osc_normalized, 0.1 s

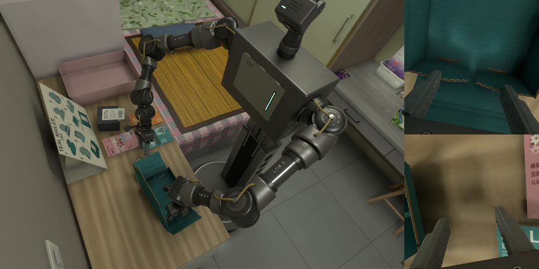R 478 -250 51, 28 37 -89, 4 -93 -37, 56. L 496 122 67, 1 1 -100, -100 1 -1, 74. Base. Camera 750 399 1227, -41 -40 -82, -82 56 14

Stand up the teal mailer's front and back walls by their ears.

[0.017, 0.001, -0.005, 0.000, 0.000, 0.000, -0.01, 0.000, 0.000, 0.000, 0.000, 0.000, 0.000, -0.38, 0.000, 0.000, 0.000]
